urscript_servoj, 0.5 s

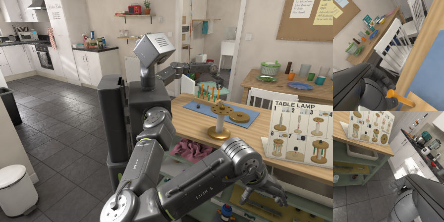R joints -64 60 92 126 90 -81 7, 313 -473 1024, 0 0 -100, 100 0 0, 81, tips 13 -10 103, 18 89 104, 3 90 105, -11 90 102, -24 88 86. L joints 103 54 -113 47 96 -50 13, 646 541 965, -1 0 -100, -94 -33 0, 12, tips 12 -26 105, 20 -50 106, 5 -51 105, -8 -34 54, -18 -33 49. Torso joints 659. Base. Camera 10 -772 1476, 14 88 -45, 99 -16 -1
servoj([-1.1119, 1.0541, 1.6034, 2.2053, 1.5690, -1.4120, 0.1199]) # right
rq_move(0) # right
set_thumb([0.013, -0.010, 0.103]) # right
set_index([0.018, 0.089, 0.104]) # right
set_middle([0.003, 0.090, 0.105]) # right
set_ring([-0.011, 0.090, 0.102]) # right
set_little([-0.024, 0.088, 0.086]) # right
servoj([1.8034, 0.9494, -1.9777, 0.8174, 1.6794, -0.8771, 0.2266]) # left
rq_move(219) # left
set_thumb([0.012, -0.026, 0.105]) # left
set_index([0.020, -0.050, 0.106]) # left
set_middle([0.005, -0.051, 0.105]) # left
set_ring([-0.008, -0.034, 0.054]) # left
set_little([-0.018, -0.033, 0.049]) # left
set_torso([0.659])
set_base([0.000, 0.000, 0.0000])

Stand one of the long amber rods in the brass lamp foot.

servoj([-1.1113, 1.0537, 1.6053, 2.2053, 1.5703, -1.4138, 0.1194]) # right
servoj([1.9162, 0.9436, -1.9739, 0.8280, 1.6656, -0.9898, 0.2168]) # left
rq_move(255) # left
set_thumb([0.014, -0.037, 0.101]) # left
set_index([0.019, -0.044, 0.104]) # left
set_middle([0.005, -0.047, 0.104]) # left
set_ring([-0.008, -0.034, 0.051]) # left
set_little([-0.017, -0.033, 0.046]) # left
set_base([0.000, 0.000, -0.0003])
